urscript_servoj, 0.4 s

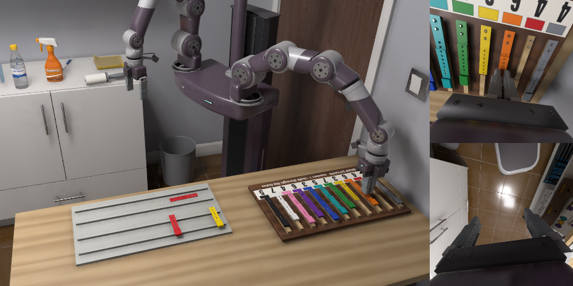R joints 3 -8 36 123 0 29 -3, 307 -202 179, 1 -1 -100, 0 100 -1, 94. L joints 102 55 19 60 1 45 -35, -44 695 53, 1 2 -100, -93 38 0, 8. Torso joints 717. Base. Camera 1137 1221 950, -57 -63 -53, -76 65 3
servoj([0.0551, -0.1321, 0.6238, 2.1423, -0.0074, 0.5019, -0.0479]) # right
rq_move(0) # right
servoj([1.7803, 0.9618, 0.3322, 1.0473, 0.0209, 0.7768, -0.6105]) # left
rq_move(234) # left
set_torso([0.717])
set_base([0.000, 0.000, 0.0000])

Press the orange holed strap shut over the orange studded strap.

servoj([0.0552, -0.1322, 0.6236, 2.1424, -0.0066, 0.5022, -0.0487]) # right
servoj([1.7867, 0.9678, 0.3434, 1.0561, 0.0051, 0.7682, -0.6062]) # left
rq_move(231) # left
set_base([0.000, 0.000, -0.0001])
